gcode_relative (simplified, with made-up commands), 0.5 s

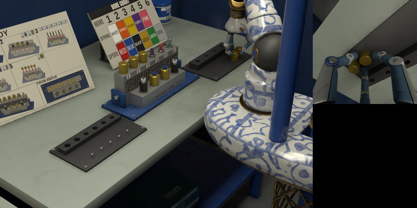R 399 -392 47, 0 0 -100, 93 36 0, 40, tips 0 -28 147, 24 14 147, -24 14 147. Base. Camera -531 1280 938, 54 -67 -52, -78 -62 -1

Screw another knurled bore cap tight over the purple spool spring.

G91 G1 X0.4 Y-0.4 Z-1.4 A0.0 B0.0 C0.0 S12.3
M100 (thumb) 0.0 7.6 0.0
M100 (index) -4.7 -3.5 0.0
M100 (middle) 6.9 -3.8 0.1
